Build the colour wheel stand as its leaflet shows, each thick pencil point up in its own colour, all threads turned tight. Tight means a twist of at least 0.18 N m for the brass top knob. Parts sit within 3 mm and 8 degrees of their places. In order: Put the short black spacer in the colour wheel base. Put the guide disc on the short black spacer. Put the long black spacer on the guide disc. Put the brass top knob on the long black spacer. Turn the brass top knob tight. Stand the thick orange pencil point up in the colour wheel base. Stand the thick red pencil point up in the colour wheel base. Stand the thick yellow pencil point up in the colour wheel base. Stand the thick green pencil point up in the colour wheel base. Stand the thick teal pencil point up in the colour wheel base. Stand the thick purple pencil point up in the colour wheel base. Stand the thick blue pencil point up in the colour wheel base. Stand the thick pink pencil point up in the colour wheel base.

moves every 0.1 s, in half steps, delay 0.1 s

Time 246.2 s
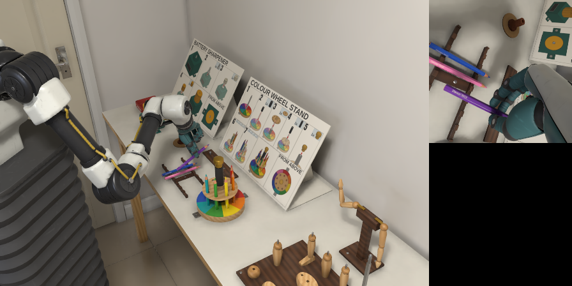C534 R475714549540590483482526595007t515535625i524558626m507557626r490540564l479539558e428679468

R522466458515506462500
R519468462513504463500
R518470463513504463500
R517472465515504462500t501503499r500501499l500501499
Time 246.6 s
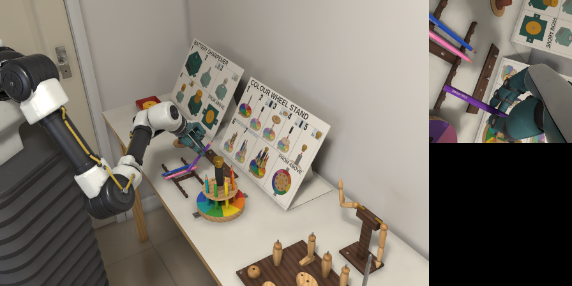C534 R480707541562578490492519598007t515535625i524558626m507557626r490540564l479539558e427676452

R515474466514504460500
R511478468512504461500
R509482467512504461500
R507484468512502461500
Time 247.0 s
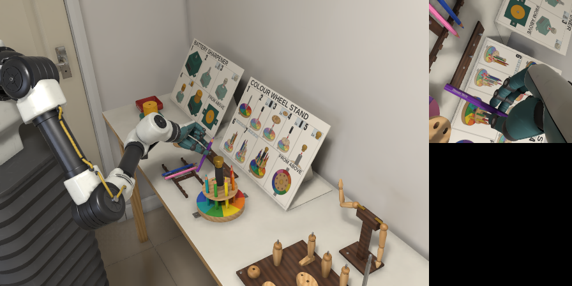C534 R484701534580560495499511599007t515536624i524558626m507557626r490541563l479540557e424673440

R505486469512502461500
R502492472511502459500
R500496471511502459500
R496500473510502460500
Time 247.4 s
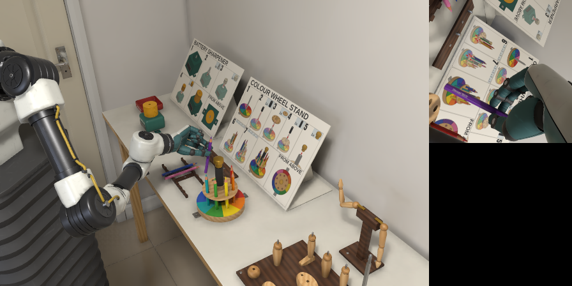C534 R485698528593536498502502600007t515536624i524558626m507557626r490541563l479540557e421669430

R494504474510500462500
R492508479508500465500
R491512482506500471500
R492514488505500478500
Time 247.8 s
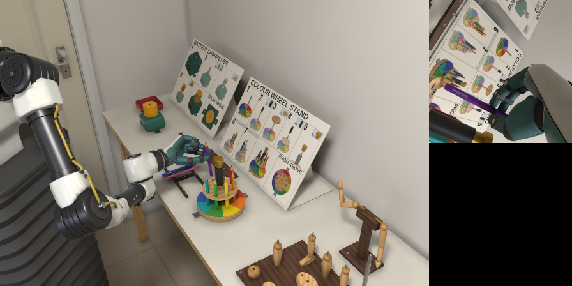C534 R484698522599512499502495600007t515536624i524558626m507557626r490541563l479540557e420666426

R495516494504500485500
R497510499
hold
hold
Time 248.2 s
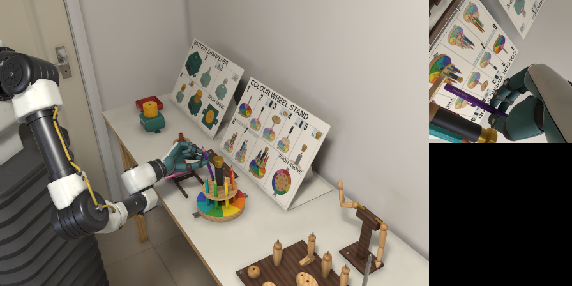C534 R484701521600503499501492600007t515536624i524558626m507557626r490541563l479540557e417668427

hold
hold
hold
R500498504
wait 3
R498502505496500497500
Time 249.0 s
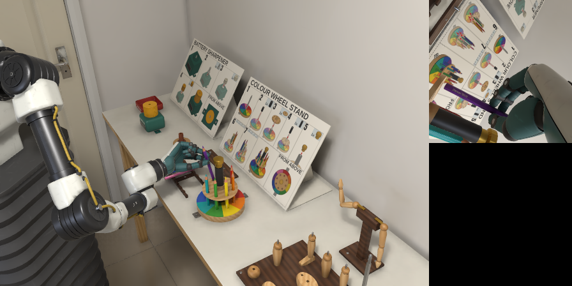C534 R484701521600503499501493600007t515536624i524558626m507557626r490541563l479540557e417668427

R499506507
R500506504496500497500
R499504503
R496502502
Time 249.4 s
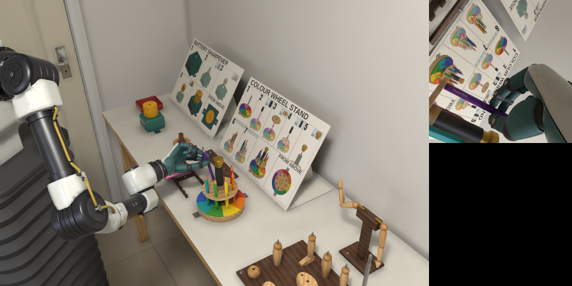C534 R484702521600502499501495600007t515536624i524558626m507557626r490541563l479540557e417669428

Rt499502500m500498499
R494498501
R494498501
R494500501
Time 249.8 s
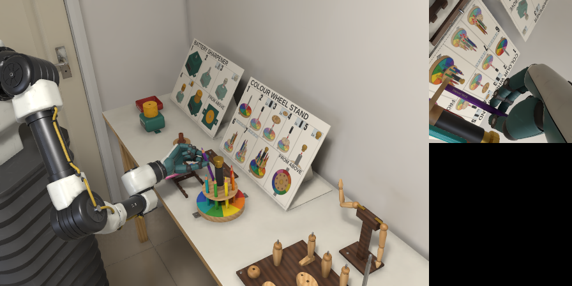C534 R483703521600502499501495600007t515535625i524558626m507557626r490541563l479540557e416669428

hold
R499502503499500503500
R504502505498500505500
R510500506496500511500
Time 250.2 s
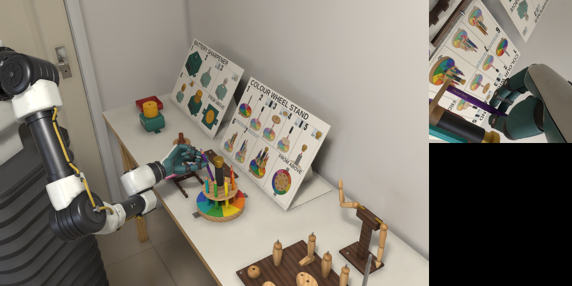C534 R483703521600503499501495600007t515535625i524558626m507557625r490541563l479540557e416669428

R515498508493500517500
R516500510492500520500
R515500508493500519500
R511502508494500514500
